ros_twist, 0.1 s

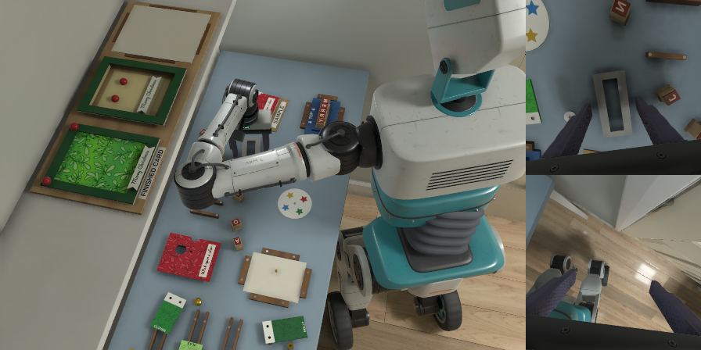R 293 -230 271, 0 0 -100, 0 -100 0, 128. L 286 421 19, -1 0 -100, 18 98 0, 76. Base. Camera -575 452 1313, 52 -3 -86, -16 -99 -6

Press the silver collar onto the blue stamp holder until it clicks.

right_twist: {linear: {x: 0.000, y: 0.000, z: 0.000}, angular: {x: 0.00, y: 0.00, z: 0.00}}
right_gripper: {position: 0.128}
left_twist: {linear: {x: 0.000, y: 0.000, z: 0.000}, angular: {x: 0.00, y: 0.00, z: 0.00}}
left_gripper: {position: 0.076}
cmd_vel: {linear: {x: 0.000, y: 0.000}, angular: {z: 0.00}}
